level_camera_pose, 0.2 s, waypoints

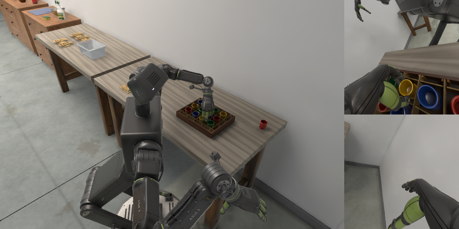R 219 720 417, 0 100 0, 100 0 5, 96, tips 15 -12 123, 21 106 124, 4 106 125, -13 107 122, -28 104 102. L 198 944 1176, -1 100 -1, 4 1 100, 36, tips 15 -19 124, 24 -72 125, 6 -68 124, -10 -41 60, -22 -40 54. Base. Camera 1012, 0 62 79, 100 0 0
R555680354500600500600500505096t500500500i500500500m500500500r500500500l500500500 L550736544499600499504501600036t500500500i500500500m500500500r500500500l500500500 B500500500

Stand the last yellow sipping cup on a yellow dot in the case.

L550736544500600500503500600035m500501500
